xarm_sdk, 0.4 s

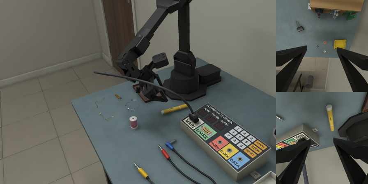R 255 -331 118, -62 21 -76, -41 -91 8, 50. L 396 470 201, -1 2 -100, 0 100 2, 66. Camera 639 284 618, -34 -76 -55, -88 46 -9
right.set_servo_cartesian([255.3, -331.1, 118.3, 174.0, 40.5, -27.9])
right.set_gripper_position(643)
left.set_servo_cartesian([396.0, 470.1, 200.6, 179.0, -0.5, -179.8])
left.set_gripper_position(850)

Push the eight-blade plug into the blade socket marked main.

right.set_servo_cartesian([265.5, -424.5, 130.0, 178.0, 19.8, -46.6])
left.set_servo_cartesian([395.8, 470.0, 200.7, 178.9, -0.5, -179.8])
